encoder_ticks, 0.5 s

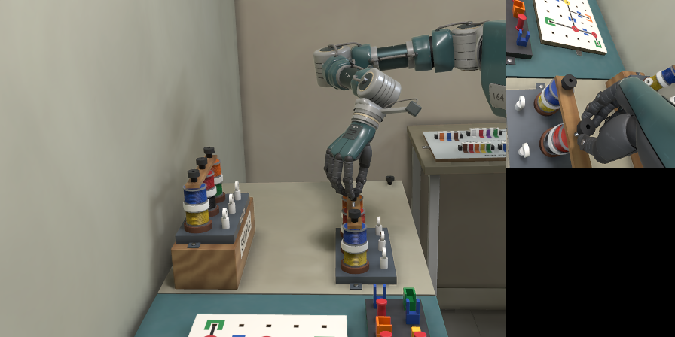R joints 82 39 -89 118 49 -73 67, 512 -8 158, 1 0 -100, 95 31 0, 16, tips 14 31 124, 21 63 126, 4 61 124, -12 56 121, -28 58 109. Torso joints 698. Base. Camera 1220 1091 620, -38 -87 -30, -91 42 -6
2985,2490,1031,3394,2602,1220,2807,16,14,31,124,21,63,126,4,61,124,-12,56,121,-28,58,109,698,0,0,2048

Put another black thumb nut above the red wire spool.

2995,2493,1022,3397,2606,1225,2811,2,17,44,120,21,52,123,4,59,124,-12,56,121,-27,58,109,697,0,0,2048
